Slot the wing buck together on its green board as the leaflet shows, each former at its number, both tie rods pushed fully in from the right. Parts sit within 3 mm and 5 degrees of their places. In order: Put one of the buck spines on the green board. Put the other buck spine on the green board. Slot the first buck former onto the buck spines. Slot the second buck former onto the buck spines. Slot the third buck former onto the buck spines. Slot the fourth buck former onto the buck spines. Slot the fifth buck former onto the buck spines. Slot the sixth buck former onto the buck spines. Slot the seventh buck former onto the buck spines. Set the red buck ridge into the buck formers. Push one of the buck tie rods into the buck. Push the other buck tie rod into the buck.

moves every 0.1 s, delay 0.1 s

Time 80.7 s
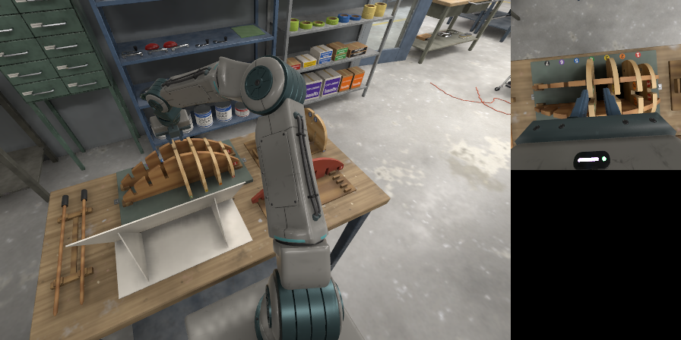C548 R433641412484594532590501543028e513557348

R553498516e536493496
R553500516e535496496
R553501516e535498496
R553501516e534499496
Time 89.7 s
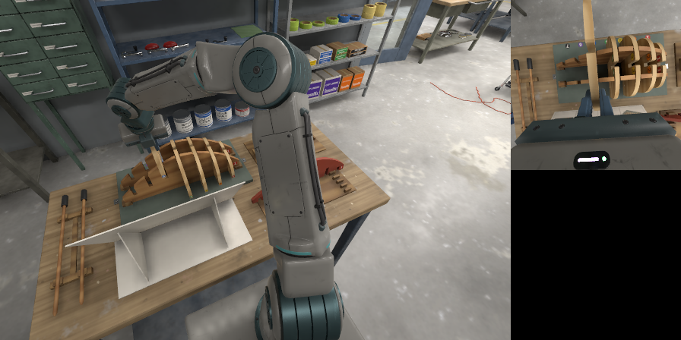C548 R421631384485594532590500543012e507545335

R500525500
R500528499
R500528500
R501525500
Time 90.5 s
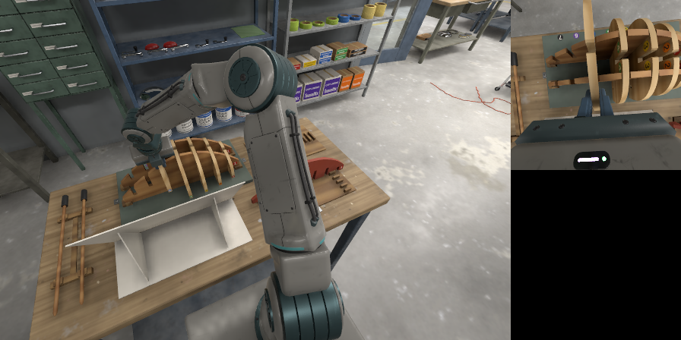C548 R421650384485594531590500543012e502551341

R500525501
R500524501
R500523501
R500519501
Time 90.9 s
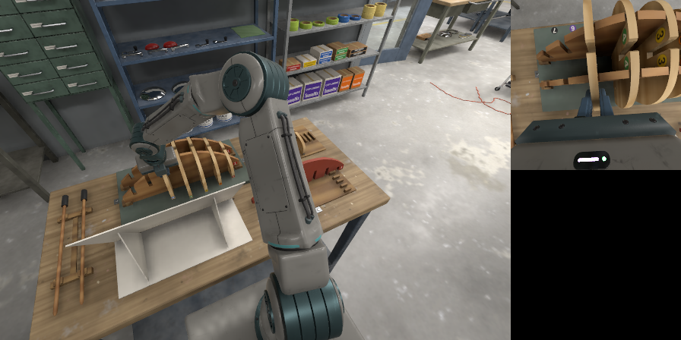C548 R421660384485594531590500543012e499555343

R500513501
R500507501
hold
hold
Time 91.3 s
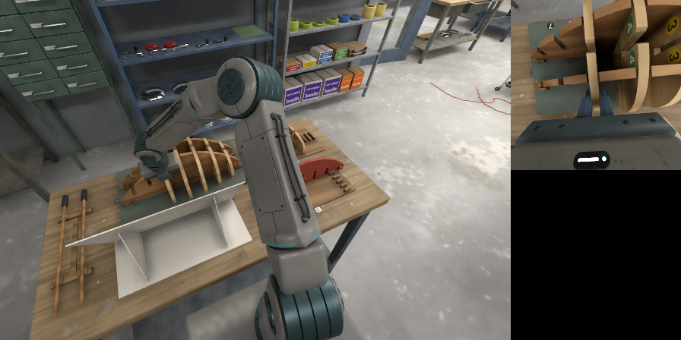C548 R421664384484593532590500543012e497556344

hold
R500502501499500499516
hold
hold
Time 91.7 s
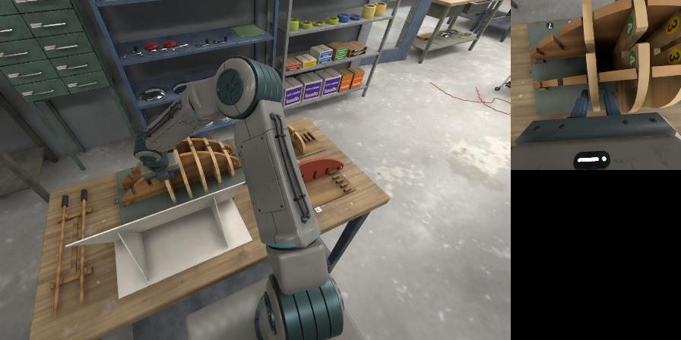C548 R421665384485594531590500543028e497557344

R500499500
R500493500
R500482500501500501500e508492496
R502467499e513486491
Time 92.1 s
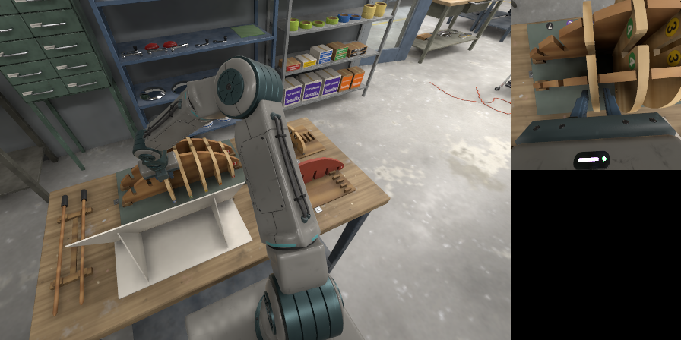C548 R421661384485594532590500543028e499555343

R504454500e517481487
R515457505e523481487
R533472512e531484489
R547489519e535489494
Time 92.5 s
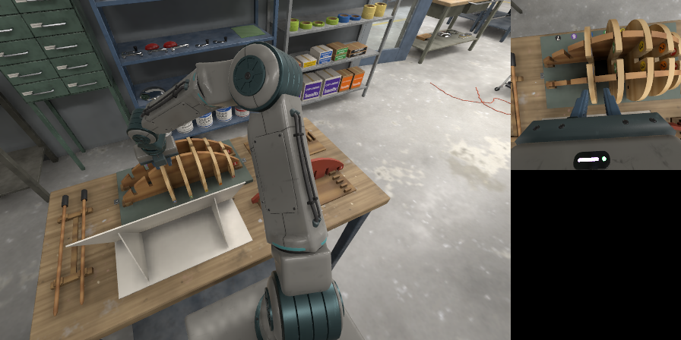C548 R428645386484593532590500543028e509548338

R551500524e534495499
R549506529e532501504
R547507534
R546507536
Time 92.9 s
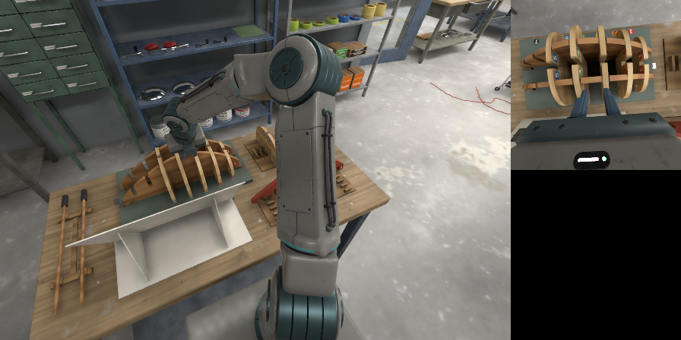C548 R448646398484593532590500543028e522547339

R545507537
R545507537e529515512
R545506537e530517512
R545506537e529518511
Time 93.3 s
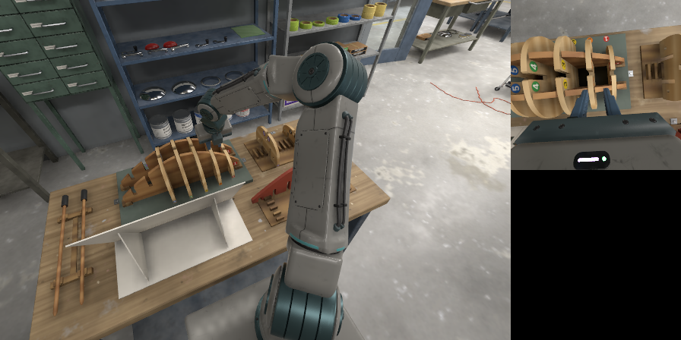C548 R467649414484593532590501543028e535553343

R545506536
R544507536499500500500
R545507537
R545507537e523524511
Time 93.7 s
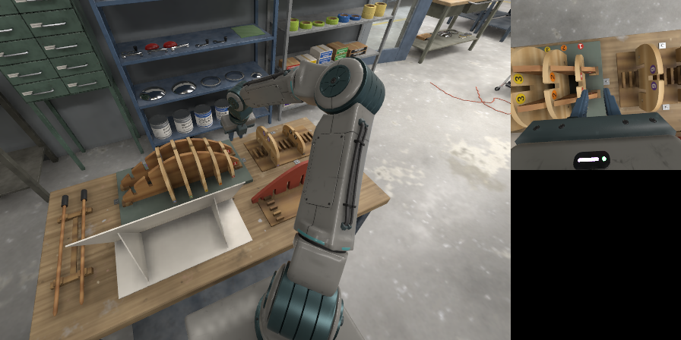C548 R485652429484594531590501543028e545561347

R545506536e522525510
R544506536e519526510
R544507536e515527511
R537509530e511525510
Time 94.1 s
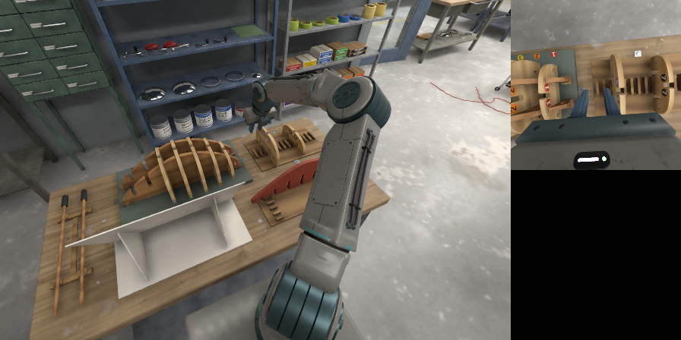C548 R504655444484594531590501543028e553573352

R525513520e507521508
R512513511
R504507504501500499500
hold
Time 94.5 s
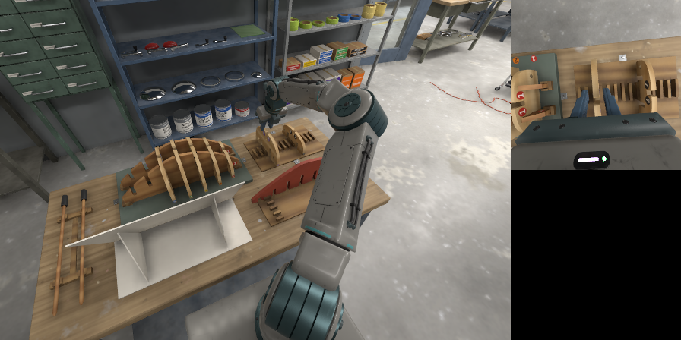C548 R511659450484594531590501543028e555579354

hold
R500500500
R500505500
R499513500
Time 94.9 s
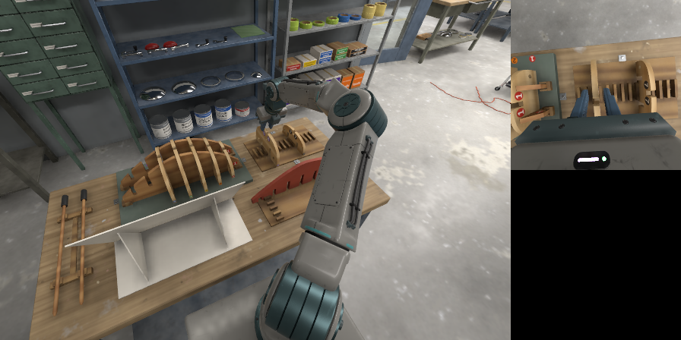C548 R511660450485594532590500543028e555579355

R498519500
R499520500
R500517499
R500515499
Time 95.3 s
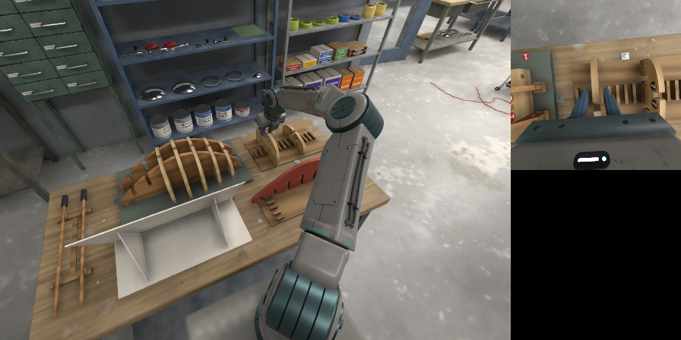C548 R511668450485594532590500543028e555582356

R500511500
hold
hold
R500500499500500500472
